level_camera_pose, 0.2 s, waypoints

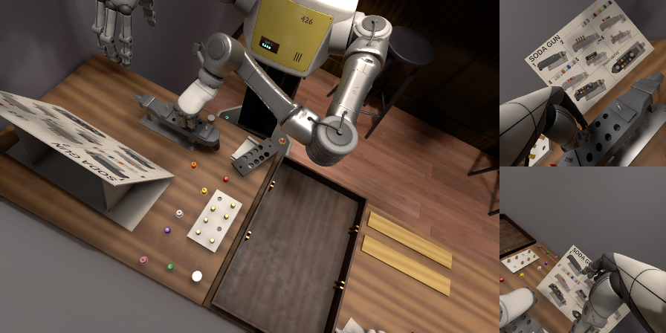R -151 391 450, 0 100 0, -35 0 -94, 104, tips 9 -10 133, 25 112 135, 7 113 135, -11 113 131. L -60 652 439, -3 100 -3, 62 4 79, 0, tips 17 -39 133, 17 -61 135, 7 -49 68, -11 -47 60. Base. Camera 766, 17 89 42, 98 -19 0
R462598362500600500465500406104t500500500i500500500m500500500r500500500 L485663360497600497562504579000t500500500i500500500m500500500r500500500 B500500500

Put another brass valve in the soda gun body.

L485666360498600497562504579000t501474489i505527488
